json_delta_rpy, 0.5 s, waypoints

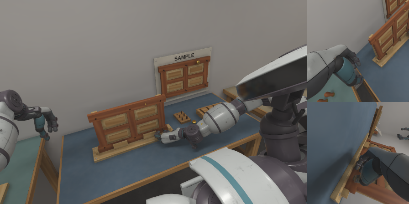R 771 42 849, 94 -2 -34, 0 100 -6, 19, tips 21 38 153, 33 77 155, 9 78 154. L 700 618 1135, 0 0 -100, -96 29 0, 37, tips 22 -29 153, 33 -86 155, 9 -86 155. Base. Camera -65 370 1610, 82 -28 -50, -37 -93 -9

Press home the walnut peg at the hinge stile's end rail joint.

{"right": {"position": {"x": 15.0, "y": 0.9, "z": -1.9}, "index": {"index_x": 0.0, "index_y": 0.1, "index_z": 0.0}, "middle": {"middle_x": 0.0, "middle_y": -0.1, "middle_z": 0.0}}, "left": {"position": {"x": 0.1, "y": -0.3, "z": 0.1}, "rotation": {"roll": 0.2, "pitch": 0.2, "yaw": 0.1}, "thumb": {"thumb_x": -0.1, "thumb_y": 0.5, "thumb_z": 0.0}, "index": {"index_x": -0.2, "index_y": -0.6, "index_z": 0.1}, "middle": {"middle_x": 0.0, "middle_y": -0.1, "middle_z": 0.0}}, "base": {"forward": 0.0, "left": 0.3, "turn_left": 0.0}}
